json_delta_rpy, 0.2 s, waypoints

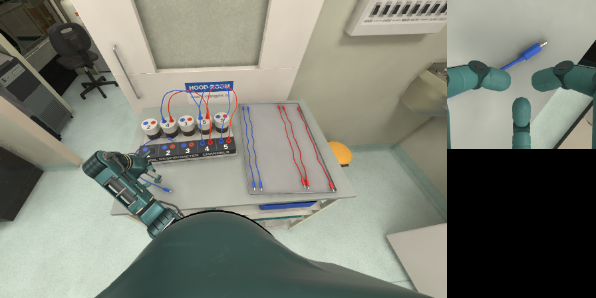R 433 232 929, -12 -33 -94, -99 -7 15, 24, tips 0 -20 136, 17 10 136, -18 10 136. Base. Head -8 54. Camera 102 -10 1570, 58 -8 -81, -14 -99 0

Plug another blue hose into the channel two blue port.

{"arm": {"position": {"x": -7.0, "y": 0.9, "z": -2.4}, "rotation": {"roll": -0.7, "pitch": 2.1, "yaw": 2.7}, "grip": 0.17, "thumb": {"thumb_x": 0.0, "thumb_y": -0.3, "thumb_z": 0.1}, "index": {"index_x": -0.5, "index_y": -0.3, "index_z": 0.3}, "middle": {"middle_x": -1.1, "middle_y": 0.5, "middle_z": 0.4}}, "head": {"pan": 0.3, "tilt": 0.0}}
